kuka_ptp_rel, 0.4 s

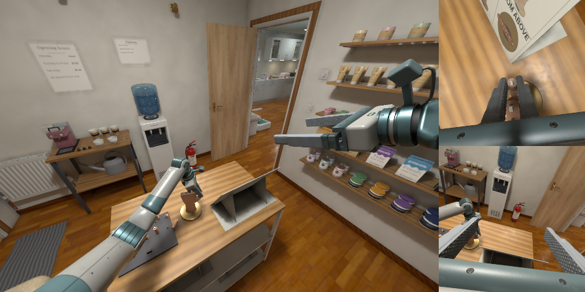R joints 73 51 -23 144 -106 88 39, 524 -185 670, 76 50 -41, 59 -80 12, 128. L joints 43 14 -26 74 40 -94 128, 733 152 153, 16 -28 -95, -96 -27 -8, 18. Torso joints 892. Base. Camera 145 4 841, 85 5 -52, 6 -100 0

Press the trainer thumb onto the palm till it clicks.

R: PTP_REL {A1 -0.12, A2 -0.12, A3 -0.16, A4 -0.30, A5 -0.20, A6 -0.09, A7 -0.26}
L: PTP_REL {A1 -0.35, A2 -0.30, A3 -0.13, A4 -1.69, A5 -0.35, A6 1.56, A7 -0.92}
L: GRIP(0.0)
